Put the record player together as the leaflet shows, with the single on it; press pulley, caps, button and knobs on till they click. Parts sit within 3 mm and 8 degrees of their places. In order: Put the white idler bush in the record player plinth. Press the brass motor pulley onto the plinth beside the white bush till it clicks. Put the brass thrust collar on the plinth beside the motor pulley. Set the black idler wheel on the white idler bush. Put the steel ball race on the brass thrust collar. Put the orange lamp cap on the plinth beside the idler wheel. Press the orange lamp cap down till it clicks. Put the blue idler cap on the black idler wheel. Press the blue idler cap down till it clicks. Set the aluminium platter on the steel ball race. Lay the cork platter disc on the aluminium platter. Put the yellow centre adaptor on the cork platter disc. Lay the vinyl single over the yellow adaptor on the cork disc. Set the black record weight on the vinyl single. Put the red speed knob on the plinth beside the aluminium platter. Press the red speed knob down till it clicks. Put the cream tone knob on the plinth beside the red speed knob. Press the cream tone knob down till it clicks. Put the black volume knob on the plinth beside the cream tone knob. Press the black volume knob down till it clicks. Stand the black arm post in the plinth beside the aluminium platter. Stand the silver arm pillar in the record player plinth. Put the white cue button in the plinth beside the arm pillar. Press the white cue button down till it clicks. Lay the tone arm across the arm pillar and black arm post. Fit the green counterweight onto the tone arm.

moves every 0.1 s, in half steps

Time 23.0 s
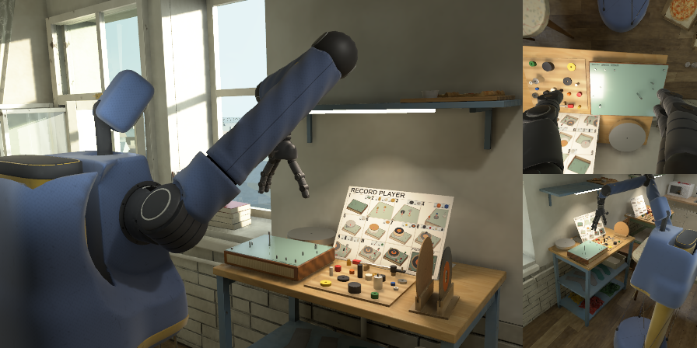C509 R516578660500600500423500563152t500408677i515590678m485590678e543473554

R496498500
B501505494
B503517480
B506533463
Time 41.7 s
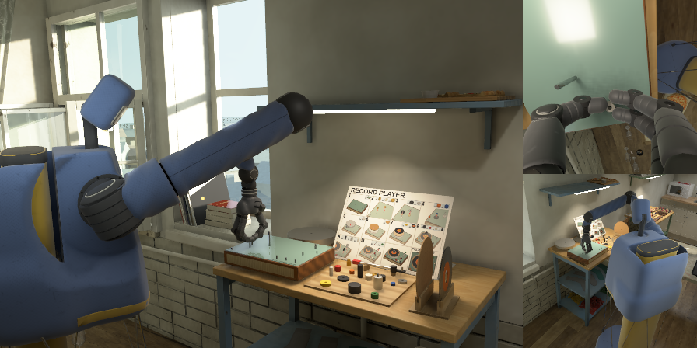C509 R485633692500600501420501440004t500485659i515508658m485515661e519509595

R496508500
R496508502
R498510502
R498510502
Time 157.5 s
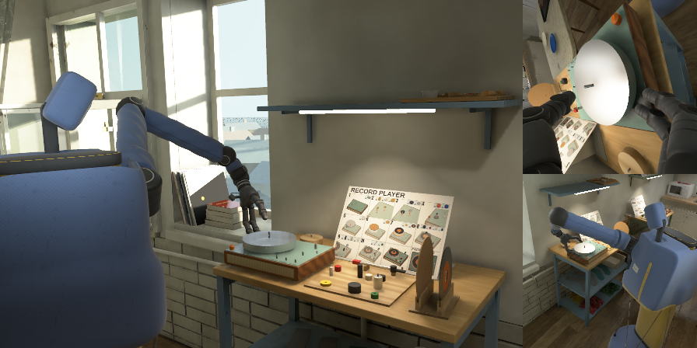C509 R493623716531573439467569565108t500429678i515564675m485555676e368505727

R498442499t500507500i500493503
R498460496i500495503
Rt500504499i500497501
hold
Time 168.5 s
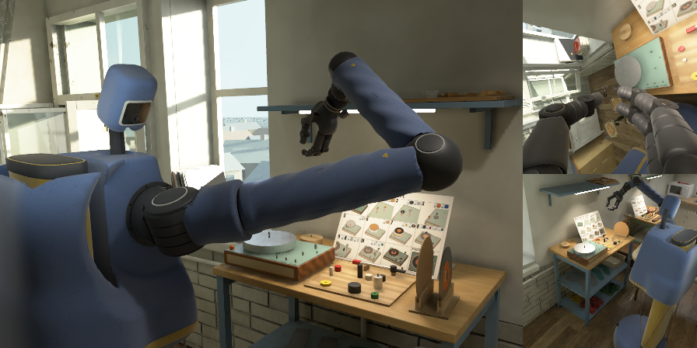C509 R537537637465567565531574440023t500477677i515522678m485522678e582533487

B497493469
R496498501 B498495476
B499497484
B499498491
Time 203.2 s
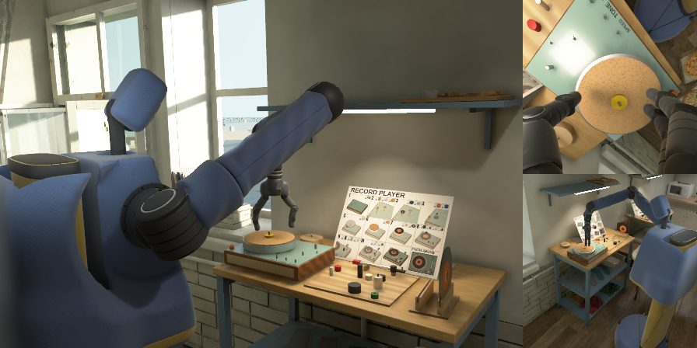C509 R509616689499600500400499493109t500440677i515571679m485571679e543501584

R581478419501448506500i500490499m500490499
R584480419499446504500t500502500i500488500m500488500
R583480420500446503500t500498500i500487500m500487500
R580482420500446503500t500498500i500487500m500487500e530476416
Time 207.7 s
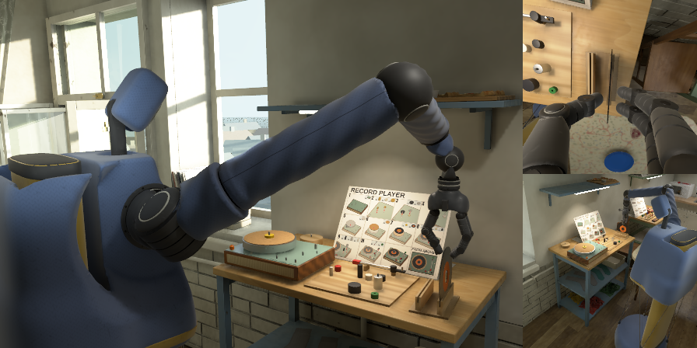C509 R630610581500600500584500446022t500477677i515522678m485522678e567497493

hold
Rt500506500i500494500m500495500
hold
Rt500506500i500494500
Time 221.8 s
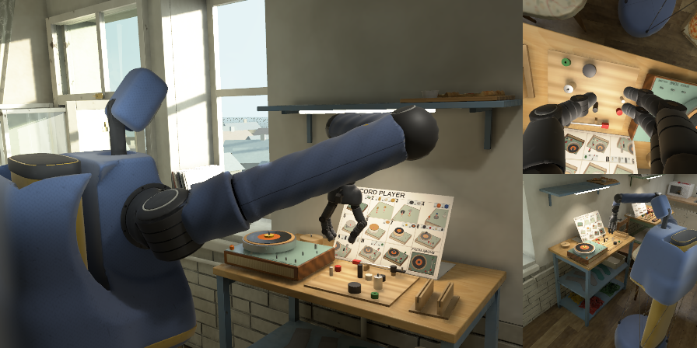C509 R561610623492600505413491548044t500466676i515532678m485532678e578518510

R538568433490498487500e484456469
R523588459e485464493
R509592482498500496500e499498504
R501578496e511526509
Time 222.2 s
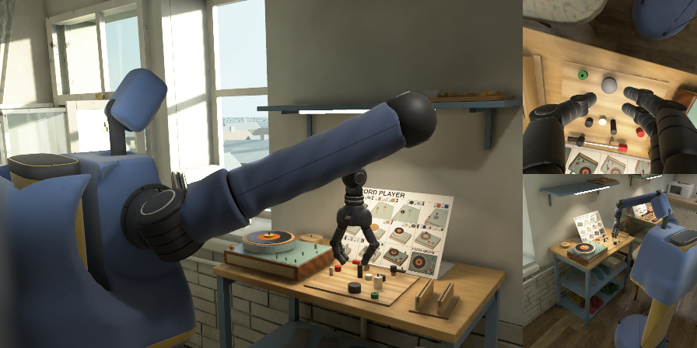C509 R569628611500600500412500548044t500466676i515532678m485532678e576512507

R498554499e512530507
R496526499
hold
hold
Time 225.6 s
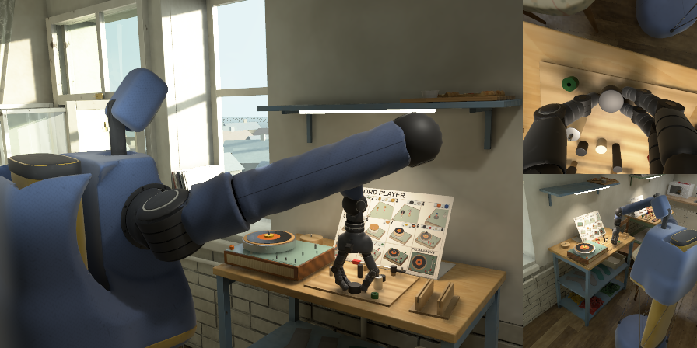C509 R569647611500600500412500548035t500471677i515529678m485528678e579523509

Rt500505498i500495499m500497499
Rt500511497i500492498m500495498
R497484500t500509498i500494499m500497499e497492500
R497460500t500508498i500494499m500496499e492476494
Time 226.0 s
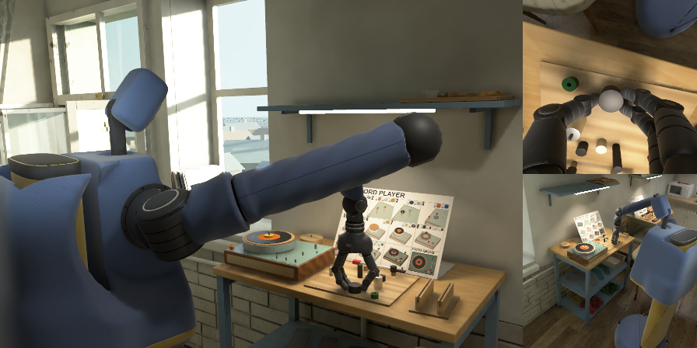C509 R569646611500600500412500548033t500472676i515528678m485527678e579522509

R496428502t500509497i500493498m500494498e489464486
R496400502t500510497i500491498m500493498e483452483
R491384511t500512496i500490497m500492497e479446491
R480382525t500513496i500489497m500491498e477444510
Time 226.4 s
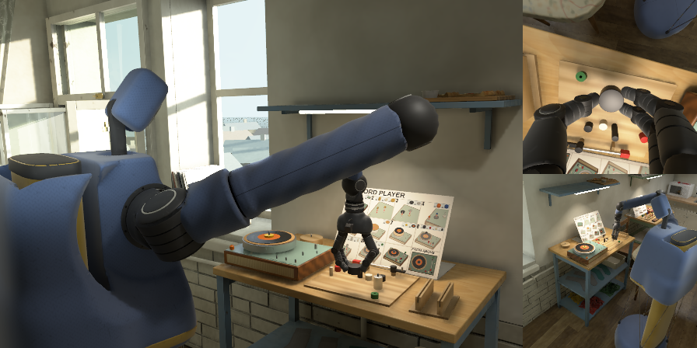C509 R569628611500600501412500548032t500472676i515528678m485527677e575512506

R463402549t500514496i500489497m500490498e466428545
R446432577i500488497e461428577
R432462597m500490497e468454597
R425484602e478486603
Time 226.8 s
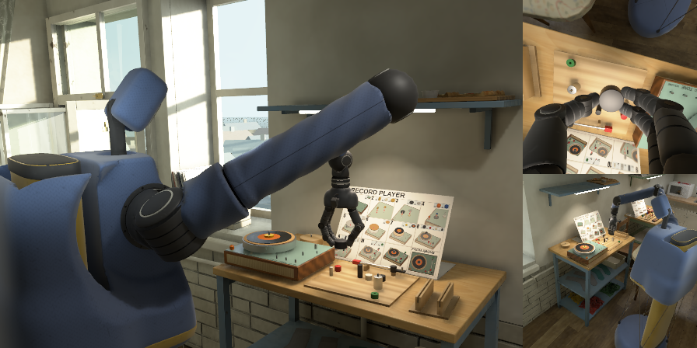C509 R559613626501600500412501548032t500473676i515527678m485526678e568498521

R427496600e481498603
R427498600e478502603
R424496601e473504607
R423494602e470506604
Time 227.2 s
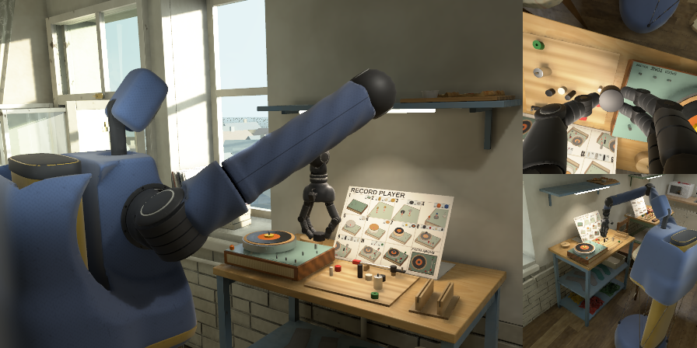C509 R543613647500600499412501548032t500473676i515527678m485526678e562497543

R424496601e465508603
R427496600e460508601
R425496602e455510600
R423496602e450510601
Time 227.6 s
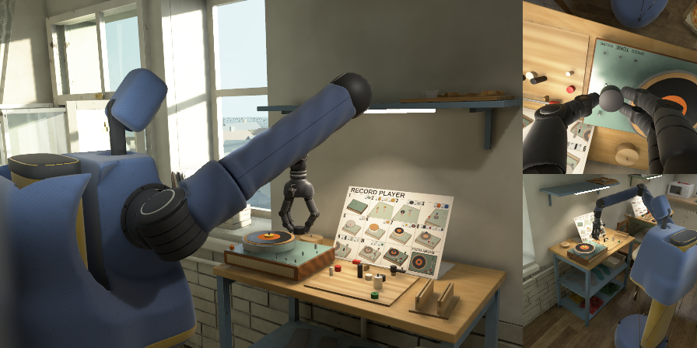C509 R528613669500600499412501548032t500473676i515527678m485526678e553498566

R424498601e445512600
R427498600e442514597
R428498599e439516592
R430500593e437520588
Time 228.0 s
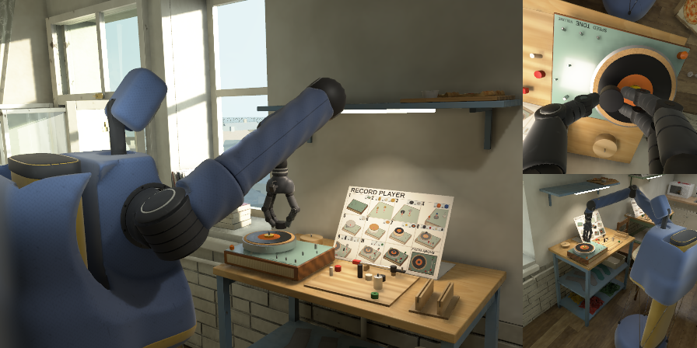C509 R514613687500600499412500548032t500473676i515527678m485526678e540500587

R442508574e449524572
R461518551e467524550
R480518528
R491508511
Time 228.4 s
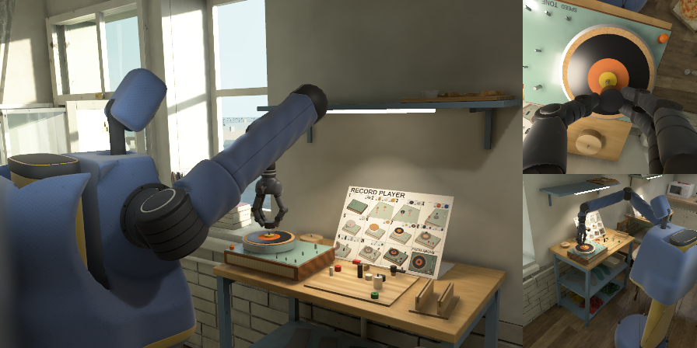C509 R503617702500600499412501548032t500473676i515527678m485526678e531504598

R497496500
hold
hold
hold
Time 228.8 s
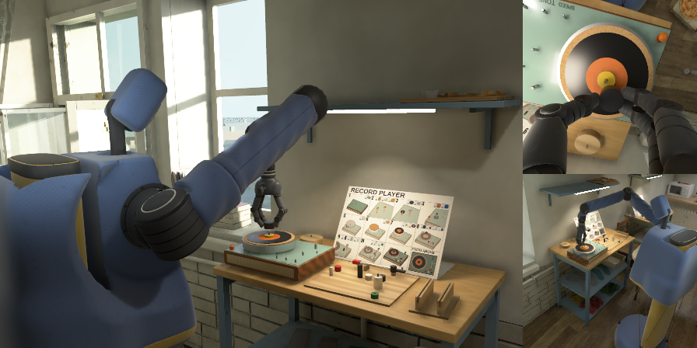C509 R503617702500600500412500548032t500473676i515527678m485526678e531504598

hold
R498498496
R498498490
R497498487499502502500
R497496487
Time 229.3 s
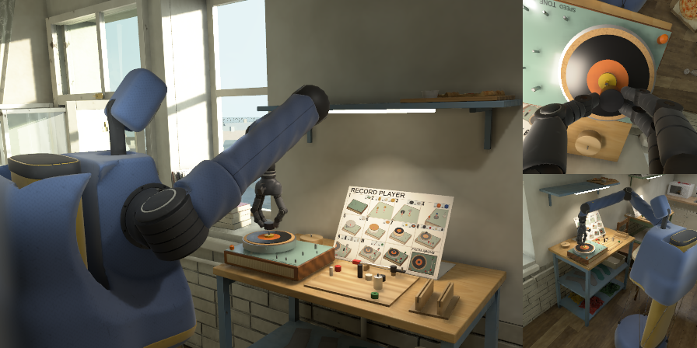C509 R503617700500600500412500548032t500473676i515527678m485526678e532504597

R497498487499500502500
R497498487
R497498487
R497498487499500502500
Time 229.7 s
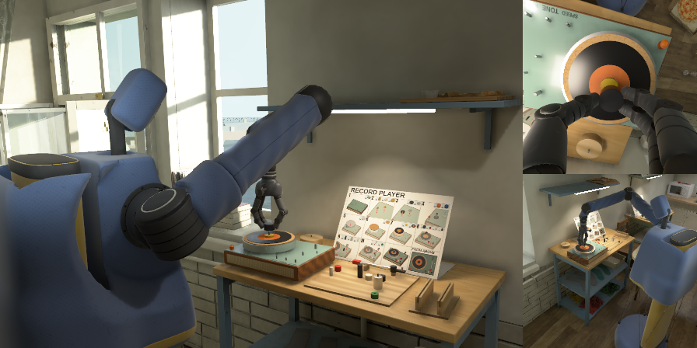C509 R503618698499600499412499548032t500473676i515527678m485526678e534504595

R497498487
R497498487
R496500492
hold
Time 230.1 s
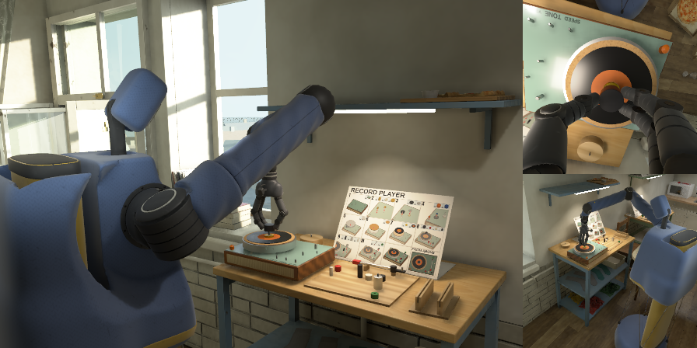C509 R503618696498600499412499548032t500473676i515527678m485526678e536504594

R497502500
R497504500
R497508500
R497508500
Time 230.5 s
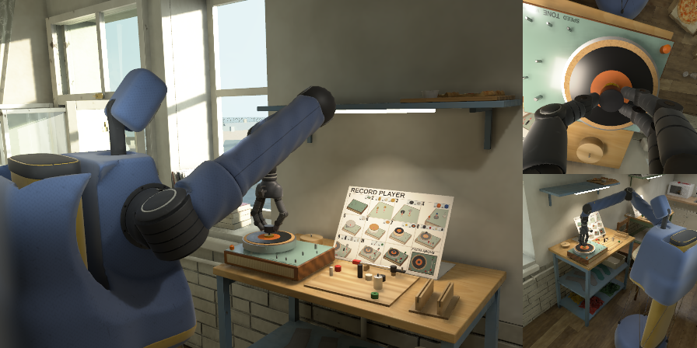C509 R503619696498600499412499548032t500473676i515527678m485526678e536505594

R497508500
R497508500
R497510500
R497508500
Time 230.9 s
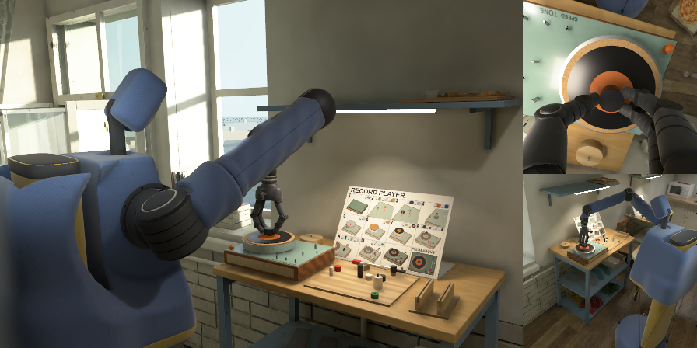C509 R503622695498600499412499548032t500473676i515527678m485526678e537507595

R497504500
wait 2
R497498500i500487496
hold
R497498500
hold
R497496500
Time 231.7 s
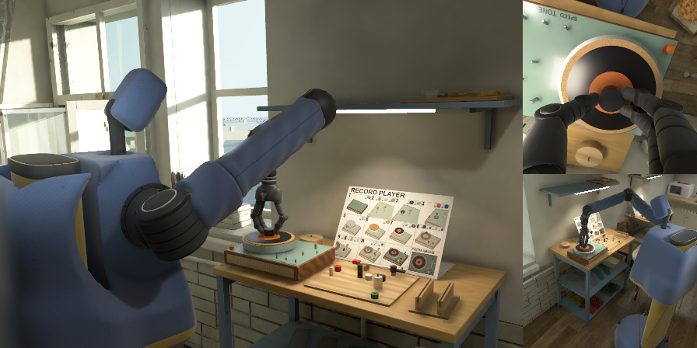C509 R503622695498600499412499548032t500472676i515527678m485526678e537507595

hold
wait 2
R497498500t500512496i500489496m500491497
Rt500505498i500495498m500496499
Rt500499500i500501500m500501500
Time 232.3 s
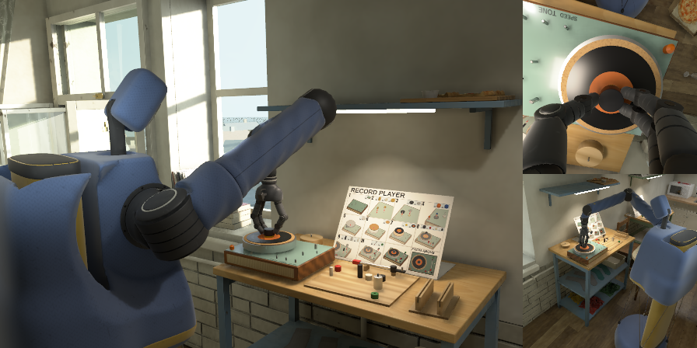C509 R503622695498600499412499548033t500472676i515527678m485526678e537507595

Rt500498500i500502500m500502500
Rt500497500i500503500m500503500
Rt500497500i500504500m500504500
Rt500497500
Rm500503500
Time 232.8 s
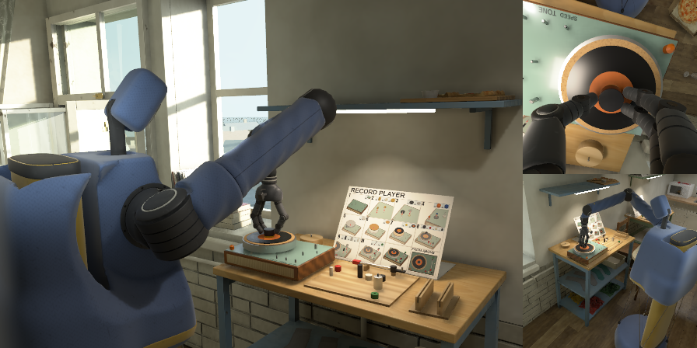C509 R503622695498600499412499548041t500468677i515532678m485530678e537507595

Rt500498500
R498482499
R503458497e487470494
R521434486500494500500e479436475
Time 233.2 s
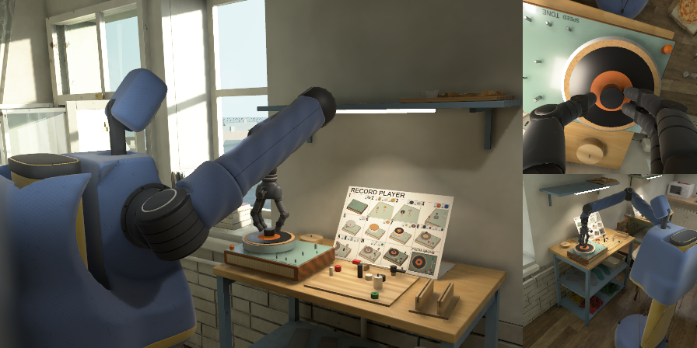C509 R504618695498600499412499548044t500466677i515532678m485532678e536504594

R545420470500486500500e488426454
R573434451500476500500e513444439
R596464439500468500500e532468431
R608488433500464500500e544484430
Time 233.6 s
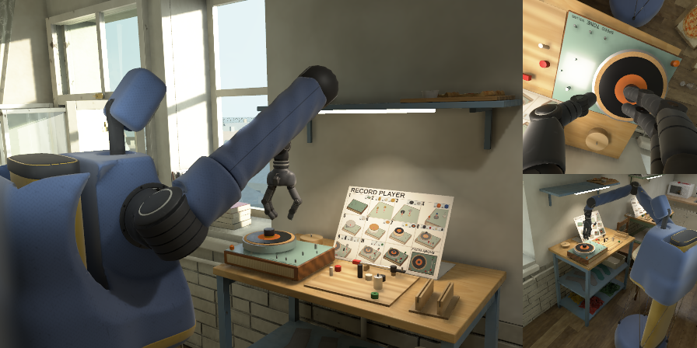C509 R518606686499600499406499533044t500466677i515533678m485532678e538491581

R611494433501464498500e549498429
R607498432501464498500e547498430
R605500431500464497500
R605502431500462497500
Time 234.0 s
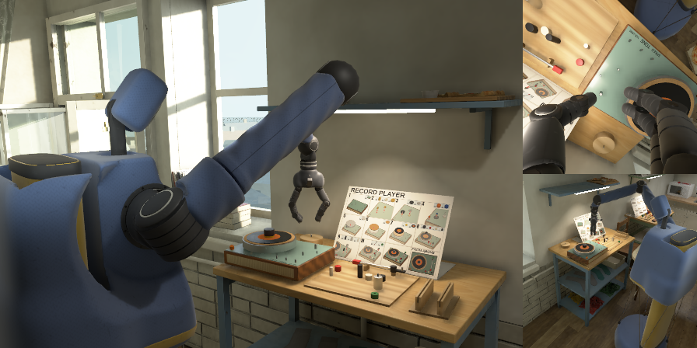C509 R542606672499600500400499507044t500466677i515533678m485532678e547489565

R604510432500462497500
R589542444500468500500e531516458
R571578457500478500500
R541604474500488497500
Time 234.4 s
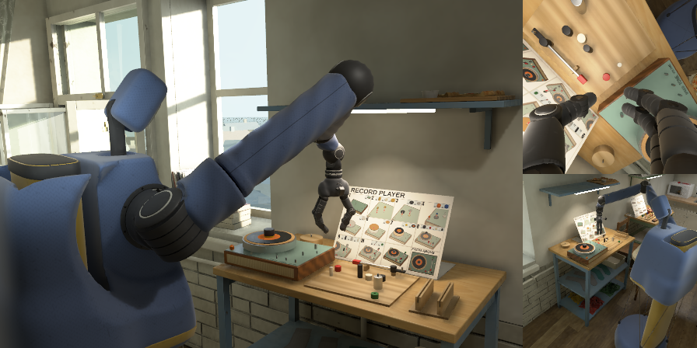C509 R561615660499600500401499484044t500466677i515533678m485532678e555492554

R516610490500496497500
R498594499e525556520
R496570499e524552515
R496536499e521540506
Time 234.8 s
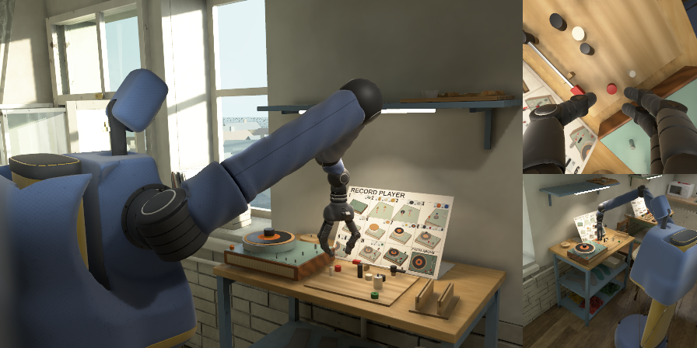C509 R564634659500600500402500482044t500466677i515533678m485532678e560503557

R497514497
hold
hold
hold
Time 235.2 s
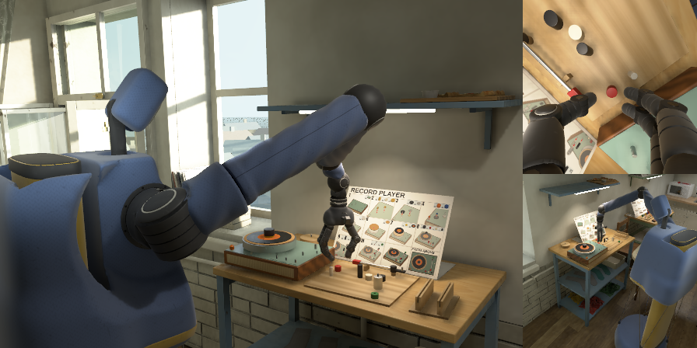C509 R564637658500600500402500482044t500466677i515533678m485532678e562505557

hold
R497504500t500506500i500494500m500495500
R497510500t500501500i500499500m500500501
R496512502t500505499i500496499m500497500
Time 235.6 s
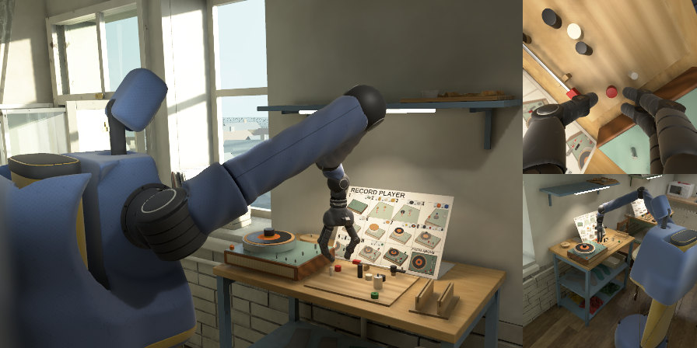C509 R564639658500600500402500482038t500469677i515530678m485530678e562506557

R496510502t500503500i500497500m500497500
R494510501t500505500i500495500m500495500
R496512499m500495500
R497512500t500504500i500495500m500495500
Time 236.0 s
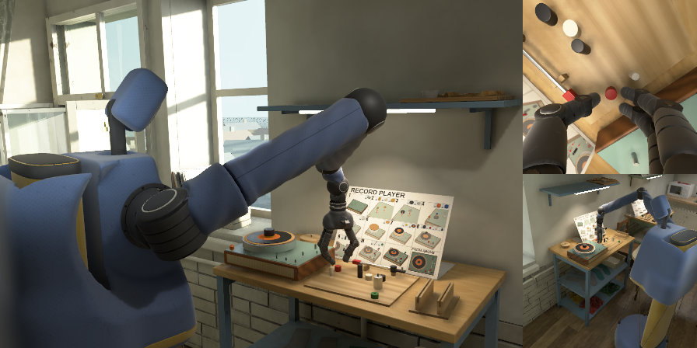C509 R564641659500600500402500482031t500473676i515526678m485526678e563508558

R497514500t500503499i500497499m500497499
R496522502t500509497i500493498m500494498
R497530500t500502500i500499500m500498500
R497520500t500505499i500496499m500495499
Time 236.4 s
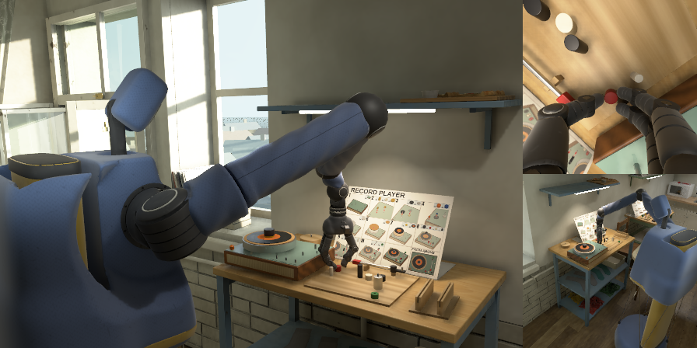C509 R564647659500600500402500482019t500479675i515521677m485521677e564511559

Rt500496502i500503501m500502501
Rt500497501i500501501m500502501
Ri500502501
R497498500t500503501i500497501m500497501
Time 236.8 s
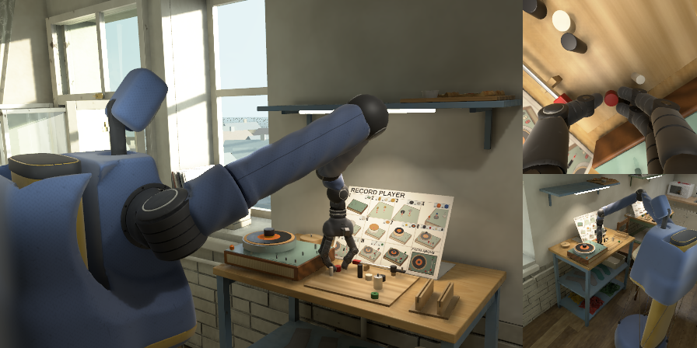C509 R563647659500600500402500482023t500477676i515522678m485522678e564512559

Ri500496500m500495500
Rt500504500i500495500m500495500
Rt500506500i500495500m500494500
Rt500501500i500499500m500495500
